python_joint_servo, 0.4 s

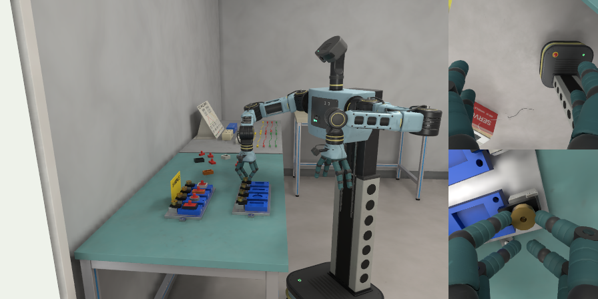R joints 75 38 -91 99 76 -82 110, 459 -125 61, 0 0 -100, 68 -74 0, 21, tips 18 -18 131, 19 19 131, -19 11 129, -19 -10 128. L joints 88 92 -83 119 -88 94 -63, 373 400 199, 0 0 -100, 0 -100 0, 112, tips 19 66 131, 19 -66 131, -19 -66 131, -19 66 131. Torso joints 767. Base. Camera 1151 1347 621, -35 -90 -25, -93 37 -3
right.servo_j([1.302, 0.657, -1.588, 1.734, 1.330, -1.425, 1.922])
right.gripper.move(0.021)
right.move_thumb(0.018, -0.018, 0.131)
right.move_index(0.019, 0.019, 0.131)
right.move_middle(-0.019, 0.011, 0.129)
right.move_ring(-0.019, -0.010, 0.128)
left.servo_j([1.536, 1.611, -1.455, 2.079, -1.530, 1.642, -1.100])
left.gripper.move(0.112)
left.move_thumb(0.019, 0.066, 0.131)
left.move_index(0.019, -0.066, 0.131)
left.move_middle(-0.019, -0.066, 0.131)
left.move_ring(-0.019, 0.066, 0.131)
torso.move(0.767)
base.move(0.000, 0.000, 0.000)

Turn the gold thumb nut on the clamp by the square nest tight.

right.servo_j([1.246, 0.616, -1.527, 1.733, 1.285, -1.470, 2.880])
right.gripper.move(0.005)
right.move_thumb(0.018, -0.010, 0.128)
right.move_index(0.019, 0.005, 0.126)
right.move_middle(-0.019, 0.006, 0.126)
right.move_ring(-0.019, -0.005, 0.126)
left.servo_j([1.535, 1.611, -1.455, 2.080, -1.531, 1.640, -1.099])
